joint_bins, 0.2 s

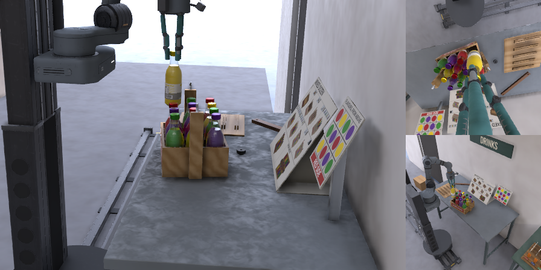R joints -51 72 -2 123 -22 66 110, 392 13 332, 2 -7 -100, -54 84 -7, 31. Torso joints 819. Base. Camera 668 -1793 660, -9 95 -31, 99 11 3

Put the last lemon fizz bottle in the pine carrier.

125 131 139 144 136 95 141 0 128 128 128 128
